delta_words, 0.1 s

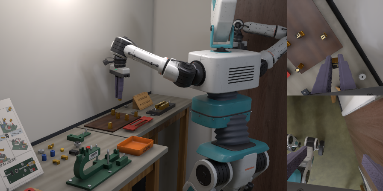R 528 391 2220, 0 100 0, 82 0 57, 128. L -124 528 2098, -3 100 4, -61 -5 79, 14. Base. Camera 632, 1 24 97, 100 -2 0

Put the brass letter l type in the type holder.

R right 0 L right 38 up 3 away 19 tipnear 1 cw 20 close 14 B500500500
